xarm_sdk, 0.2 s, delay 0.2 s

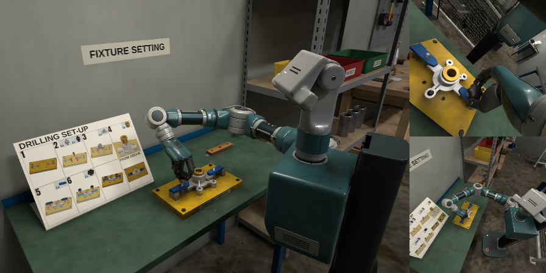R 492 -70 113, 0 3 -100, -100 7 0, 36, tips 15 20 124, 24 71 125, 7 72 125, -10 43 56, -22 42 51. Base. Camera -58 656 678, 48 -77 -42, -85 -53 0
arm.set_servo_cartesian([491.7, -70.3, 113.1, 179.8, 1.6, -93.8])
arm.set_gripper_position(321)
arm.move_thumb(15.4, 20.1, 124.3)
arm.move_index(24.0, 70.8, 125.1)
arm.move_middle(6.6, 71.9, 125.2)
arm.move_ring(-9.6, 42.8, 56.0)
arm.move_little(-21.8, 41.5, 51.1)
base.move(0.0, 0.0, 0.0)

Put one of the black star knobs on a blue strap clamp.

arm.set_servo_cartesian([492.0, -68.7, 101.0, 179.9, 1.5, -93.9])
arm.set_gripper_position(189)
arm.move_thumb(17.4, 39.1, 120.3)
arm.move_index(22.8, 61.9, 123.2)
arm.move_middle(6.4, 62.1, 122.3)
arm.move_ring(-9.7, 43.0, 55.8)
arm.move_little(-21.5, 41.5, 51.1)
base.move(0.0, -0.1, 0.0)
